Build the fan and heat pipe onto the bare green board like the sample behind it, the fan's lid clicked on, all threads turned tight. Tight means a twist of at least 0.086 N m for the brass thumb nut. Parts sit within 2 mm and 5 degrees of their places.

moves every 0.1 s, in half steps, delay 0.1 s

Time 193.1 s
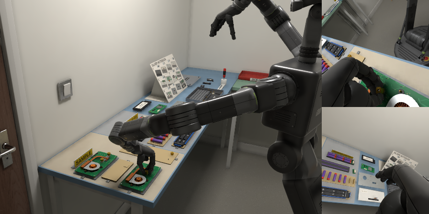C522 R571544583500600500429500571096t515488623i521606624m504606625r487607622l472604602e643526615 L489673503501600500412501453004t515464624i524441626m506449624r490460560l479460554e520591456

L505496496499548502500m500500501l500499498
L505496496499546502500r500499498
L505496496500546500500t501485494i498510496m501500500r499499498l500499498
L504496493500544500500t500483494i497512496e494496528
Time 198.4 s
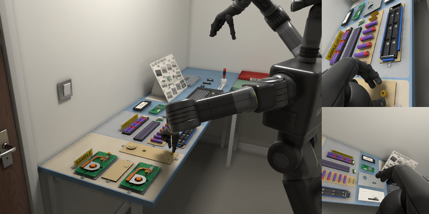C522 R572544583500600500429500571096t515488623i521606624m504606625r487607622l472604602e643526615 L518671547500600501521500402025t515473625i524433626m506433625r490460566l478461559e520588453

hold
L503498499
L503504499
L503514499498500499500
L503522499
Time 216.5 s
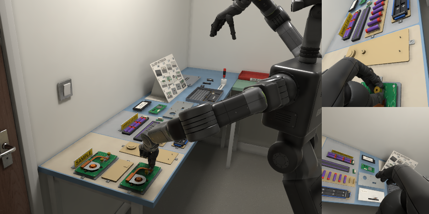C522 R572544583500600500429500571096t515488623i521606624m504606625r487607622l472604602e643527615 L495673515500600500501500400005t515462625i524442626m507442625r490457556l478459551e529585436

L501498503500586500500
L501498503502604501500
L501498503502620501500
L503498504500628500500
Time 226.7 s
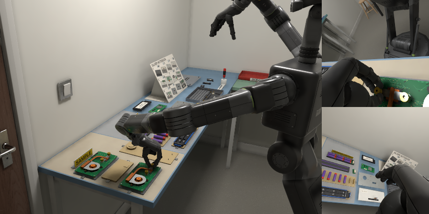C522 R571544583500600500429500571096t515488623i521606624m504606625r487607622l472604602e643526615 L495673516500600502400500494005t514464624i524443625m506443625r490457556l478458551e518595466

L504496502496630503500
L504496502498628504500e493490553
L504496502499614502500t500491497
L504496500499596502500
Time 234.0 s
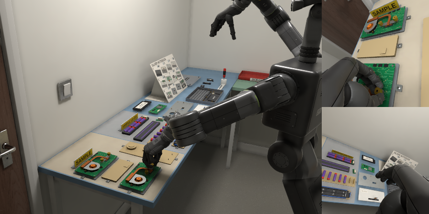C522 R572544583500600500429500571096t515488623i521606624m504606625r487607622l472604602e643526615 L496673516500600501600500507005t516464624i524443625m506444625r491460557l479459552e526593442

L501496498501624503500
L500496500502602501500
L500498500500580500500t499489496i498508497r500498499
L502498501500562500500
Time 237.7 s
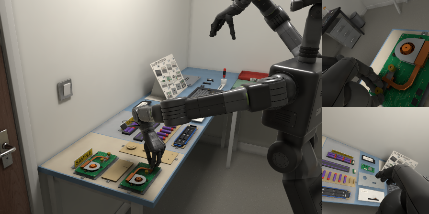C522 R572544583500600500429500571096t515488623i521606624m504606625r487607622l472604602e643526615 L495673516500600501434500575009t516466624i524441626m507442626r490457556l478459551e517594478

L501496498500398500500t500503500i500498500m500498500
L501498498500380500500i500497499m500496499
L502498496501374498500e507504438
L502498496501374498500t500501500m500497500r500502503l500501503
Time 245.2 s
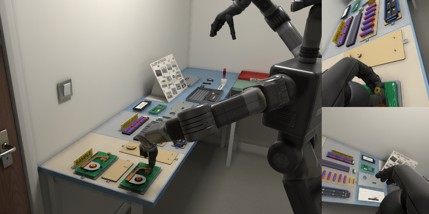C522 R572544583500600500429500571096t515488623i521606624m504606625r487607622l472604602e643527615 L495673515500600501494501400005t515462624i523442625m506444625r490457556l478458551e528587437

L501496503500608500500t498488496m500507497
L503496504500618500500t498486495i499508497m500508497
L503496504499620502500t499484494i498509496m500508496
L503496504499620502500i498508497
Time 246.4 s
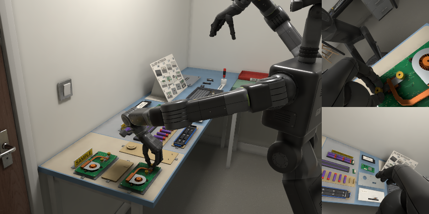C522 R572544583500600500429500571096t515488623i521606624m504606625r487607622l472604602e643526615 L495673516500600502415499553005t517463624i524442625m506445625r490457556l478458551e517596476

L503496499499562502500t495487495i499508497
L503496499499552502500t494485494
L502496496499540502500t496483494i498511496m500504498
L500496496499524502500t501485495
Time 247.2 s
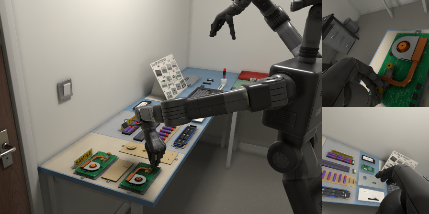C522 R572544583500600500429500571096t515488623i521606624m504606625r487607622l472604602e643526615 L496673517500600501448499586003t513462624i524441625m506448624r490457556l478458551e517595477

L499494497500484500500t500498500i500501500m500500499e499494502
L499492497500470500500t500501500i500499500m500499500
L499492497499458502500t500501500i500499500m500498500
L499494497500436500500t500502499i500498499m500498499
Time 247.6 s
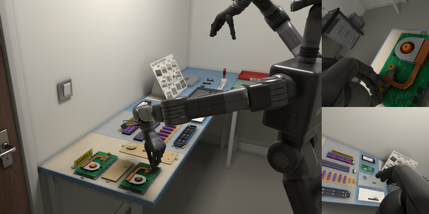C522 R572544583500600500429500571096t515488623i521606624m504606625r487607622l472604602e643526615 L496673517500600501436499577007t513464624i525439626m506446625r490457556l478458551e517595477

L500496496500416500500t500502499i500498499m500497499
L500496496500400500500t500505500i500496500m500492500r500501502l500501502
L500496496500398500500t501505500i499497500m500491500r500503504l500501503e503504461
L502498496500396500500t502503501i499500501m500492501r500502506l501502506
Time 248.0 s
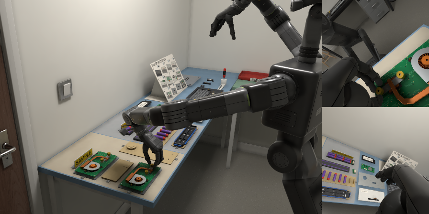C522 R571544583500600500429500571096t515488623i521606624m504606625r487607622l472604602e643526615 L495672516500600501404499529016t513468624i525435625m506438625r490459558l478459552e517596472

L503498499501400498500i499501500m500498501r500501504l501501503
L503498499501400498500r500500502
L502496501501404498500r500500502l500500502e514490428
L502498501500418500500
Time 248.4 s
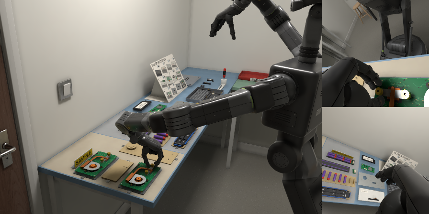C522 R572544583500600500429500571096t515488623i521606624m504606625r487607622l472604602e643526615 L495673516500600501406500466018t515469624i524437625m506436626r490460562l479460556e520596460

L502502501500442500500r500500502
L502502501502468501500r500500502l500500502
Lr500500502
Lr500500502
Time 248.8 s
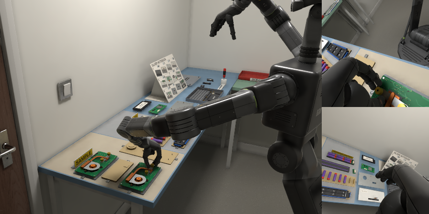C522 R572544583500600500429500571096t515488623i521606624m504606625r487607622l472604602e643526615 L495673516500600501419500442018t515469624i524437625m506436626r490460565l478460559e521595454

L503496499500500500500l501501501
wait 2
Lt500495500i500505500m500506500
L502498501
Lt500495500i500505500m500506500
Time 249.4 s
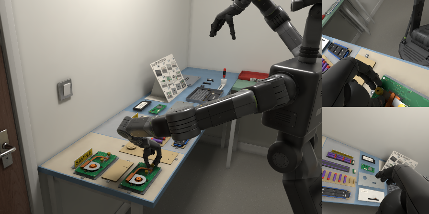C522 R572544583500600500429500571096t515488623i521606624m504606625r487607622l472604602e643526615 L495673516500600501419500442013t515467625i524439626m506439626r490460566l479461560e521595454

Lt500495500i500501500m500506500
Lt500500499m500506500
Lt500500499m500504499
Lt501491497i499506498m500504497r500500499l500500499
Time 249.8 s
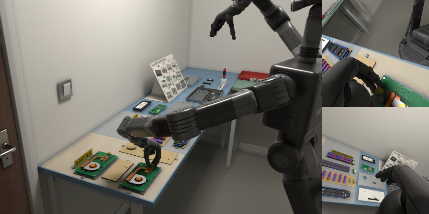C522 R572544583500600500429500571096t515488623i521606624m504606625r487607622l472604602e643526615 L495673516500600501419500442008t515466625i524440626m507445627r490460566l479461560e521595454

L503498499t502484495i499508497m499505496r500500497l500500497
L503498499500508500500t501486496
L505496498500524500500t501485496i498508498m499505498r500500497
L506496501500544500500i498509497r500500497l501499498
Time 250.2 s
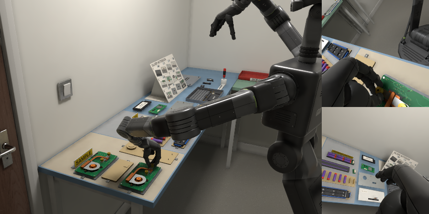C522 R571544583500600500429500571096t515488623i521606624m504606625r487607622l472604602e643526615 L495673516500600501416500446004t515463624i524441625m506447624r490460563l479461557e521595456

L506496501500562500500t502486495m500503499l501499498
L506498501500566500500t502483494i498510496m500503498r500500497l501499498
L505498498499560502500t501481493i498511496m500503498r500500497l500500498e490504547
L506498497499552502500t500480492i498512496m500503498l500500498
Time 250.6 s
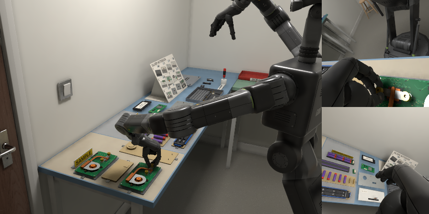C522 R571544583500600500429500571096t515488623i521606624m504606625r487607622l472604602e643526615 L495673516500600501402500482003t517463624i524441625m505449624r490460560l479460554e519597464

L507498495499548502500t499480492r500499497l500500498
L506498494498546499500l500499498
L506498494498546499500t498481492
L505498491498546499500
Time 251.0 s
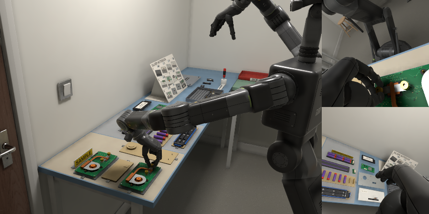C522 R571544583500600500429500571096t515488623i521606624m504606625r487607622l472604602e643526615 L495673516500600501401500512002t515462624i525441626m505450623r491459557l479459552e518597470

L505496491499546502500m501501500r499499499l500499499e495492522
L503496490499546502500
L503496490499546502500
L502498488497546501500i497513495m500499500r500498499
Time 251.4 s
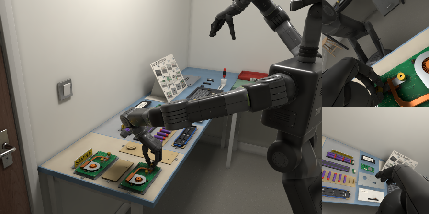C522 R572544583500600500429500571096t515488623i521606624m504606625r487607622l472604602e643526615 L495673516500600502409499540001t515462624i525441626m506451623r490458556l478458551e517596474

L501498487497548501500
L498496487497548501500
L496496486497546501500i496513495m501497502
L496498486497546501500
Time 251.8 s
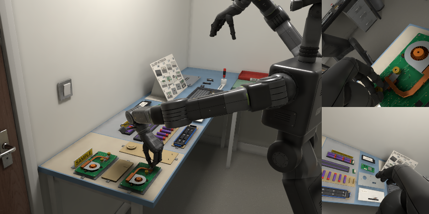C522 R572544583500600500429500571096t515488623i521606624m504606625r487607622l472604602e643526615 L495673517500600502427499568000t516461624i525441626m505452622r490457556l478458551e517596477

L494498485499546502500
L493498487499538502500t498482493i497515494m501495503
hold
Lt496482493m501493504
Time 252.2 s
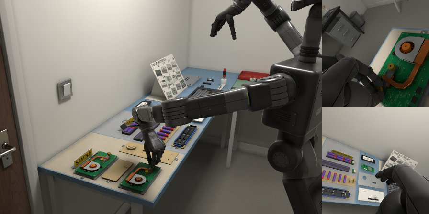C522 R572544583500600500429500571096t515488623i521606624m504606625r487607622l472604602e643526615 L495673517501600502442499582000t517461624i524440626m505453622r490457556l478458551e517595477

L493498484
hold
Lt497486495i497512496m501494503
L494498485t499495499i499504499m500498501
Lt501500500i500499500m500499500
L495498488t501501500m500498500
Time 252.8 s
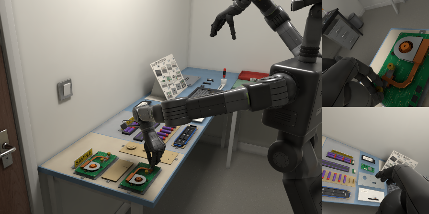C522 R572544583500600500429500571096t515488623i521606624m504606625r487607622l472604602e643526615 L495673517501600502442499582001t516463625i524439626m505454622r490457556l478458551e517595477

L499498490497498501500t501501500i500498500m500496501
L501498494t500502499i500497500m500495501
L505496496499496502500t500505499i500495499m500488502r500501501l500501501
L506488497t499512499i500491499m501478503r500501502
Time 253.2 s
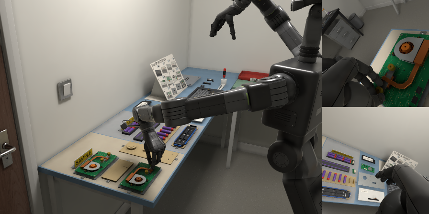C522 R571544583500600500429500571096t515488623i521606624m504606625r487607622l472604602e643526615 L496673516500600501441499581009t517467624i524435626m505451620r490457556l478459551e517595477

L506478497t499516500i500487499m501469504r500502506l501502505e496486495
L509464496500494500500t499518501i500484500m502466503r500501504l500501503
L515450497500484500500t499516500i499485500m501479501r500503504l501501506
L523438492500474500500t499511500i499491500m500491501r500501505
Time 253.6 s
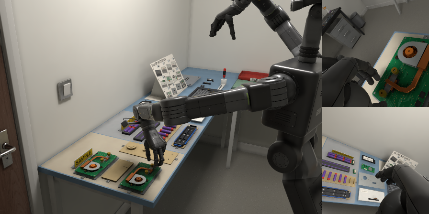C522 R571544583500600500429500571096t515488623i521606624m504606625r487607622l472604602e643526615 L497667516500600501438499578052t516485624i524419625m507416624r490459561l478460555e516592475

L529434489500466500500i500497500l501501504
L533432486500462500500t500502500l500500502
L534432484498460499500r500500502
L533432486498460499500r500500501
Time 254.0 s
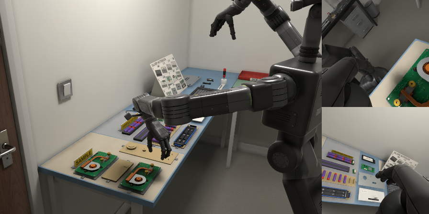C522 R572544583500600500429500571096t515488623i521606624m504606625r487607622l472604602e643526615 L502655513499600501421499562060t515491624i524416625m506415625r490460565l479461559e517588466

L532432488498460499500
L532434488501462498500
L530438487501466498500e510476457
L525452488500472500500e509476464
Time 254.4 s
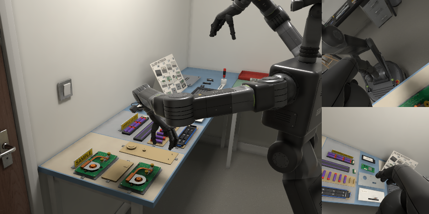C522 R572544583500600500429500571096t515488623i521606624m504606625r487607622l472604602e643526615 L508643511500600501409500540060t515491624i524416625m506415625r490460566l479461559e519584457

L517466494500482500500e506484476
L511484497498490499500
hold
hold
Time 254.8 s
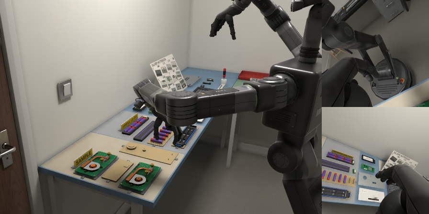C522 R572544583500600500429500571096t515488623i521606624m504606625r487607622l472604602e643526615 L510639510500600500405500532060t515491624i524416625m506415625r490460566l479461559e519582454

hold
hold
hold
hold
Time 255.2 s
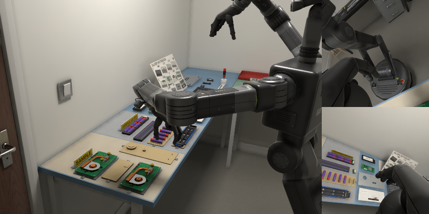C522 R572544583500600500429500571096t515488623i521606624m504606625r487607622l472604602e643526615 L510639510500600500405500532060t515491624i524416625m506415625r490460566l479461559e519582455

hold
hold
hold
hold
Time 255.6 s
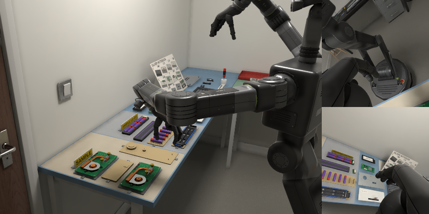C522 R572544583500600500429500571096t515488623i521606624m504606625r487607622l472604602e643526615 L510639510500600500405500532060t515491624i524416625m506415625r490460566l479460559e519582455

done
